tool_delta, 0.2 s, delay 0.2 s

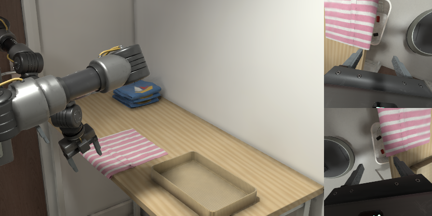R -250 779 1329, 18 93 33, 77 -34 54, 85. L -390 780 1527, 37 93 5, -77 34 -54, 85. Base. Camera 867, 0 41 91, 100 0 0

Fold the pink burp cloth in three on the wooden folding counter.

R499501506494501499497 L498498506506500501497 B500500500
